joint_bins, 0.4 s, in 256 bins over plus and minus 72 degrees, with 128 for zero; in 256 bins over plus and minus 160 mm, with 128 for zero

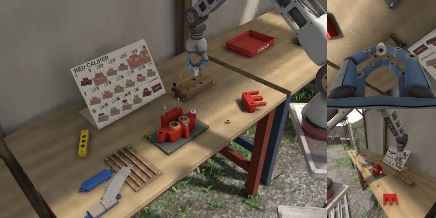R joints 42 45 90 0 45 -47, 662 -415 1012, 0 -1 -100, 99 11 0, 18, tips 18 -17 147, 18 17 146, -18 6 143, -18 -6 143. Torso joints 548. Base. Camera 626 873 1752, 12 -78 -61, -99 -12 -5

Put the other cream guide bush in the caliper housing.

111 123 136 127 124 102 7 128 128 128 128 128 128 128 128 128 128 128 128 128 128 128 128
